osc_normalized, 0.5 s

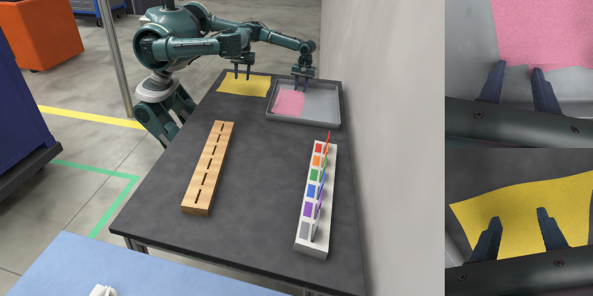R 343 71 87, 0 -1 -100, -100 -2 0, 47. L 632 163 18, 0 1 -100, -97 23 0, 34. Base. Camera 615 -1196 654, -22 75 -62, 96 28 0

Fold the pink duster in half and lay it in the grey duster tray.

[0.000, 0.000, 0.000, 0.000, 0.000, 0.000, 0.15, 0.047, -0.014, -0.007, -0.002, -0.004, -0.002, 0.68, 0.000, 0.000, 0.000]
